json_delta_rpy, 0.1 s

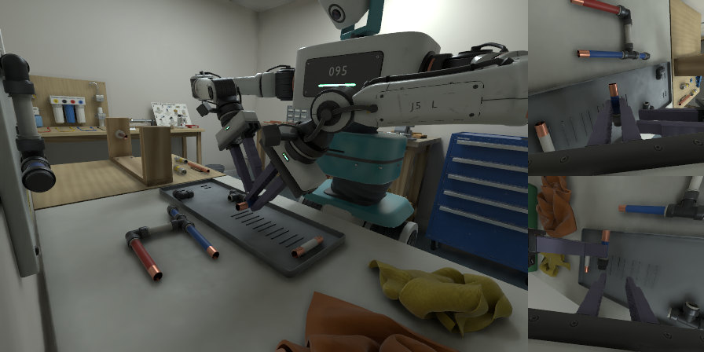R 329 -82 99, 1 54 -84, 1 -84 -54, 38. L 380 -23 86, 1 -64 -77, 0 -77 64, 14. Base. Camera 715 339 282, -68 -68 -27, -72 69 5

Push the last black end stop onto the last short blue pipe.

{"right": {"position": {"x": -5.3, "y": -21.9, "z": -6.2}, "rotation": {"roll": -5.6, "pitch": 0.2, "yaw": 0.0}}, "left": {"grip": 0.00}}
